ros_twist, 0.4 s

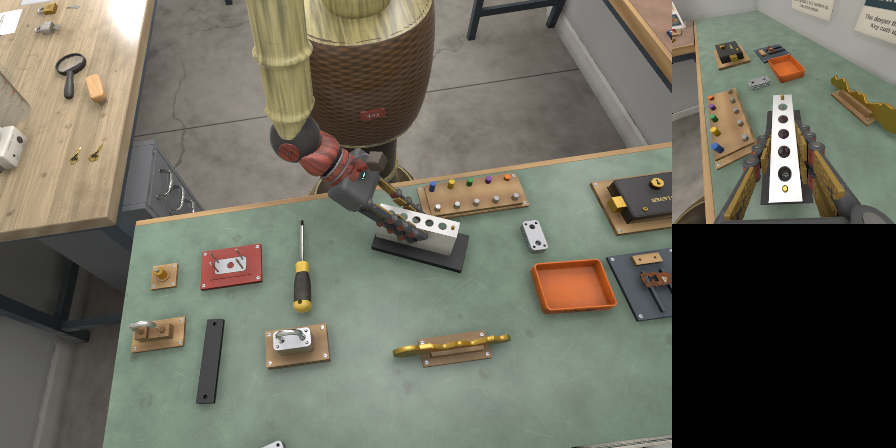R 545 14 76, 36 67 -65, 88 -47 0, 32. Base. Camera 902 -130 753, -50 0 -87, 15 98 -9

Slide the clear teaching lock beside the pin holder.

twist: {linear: {x: -0.001, y: 0.002, z: -0.003}, angular: {x: -0.01, y: 0.01, z: 0.00}}
gripper: {position: 0.046}
cmd_vel: {linear: {x: 0.000, y: 0.000}, angular: {z: 0.000}}
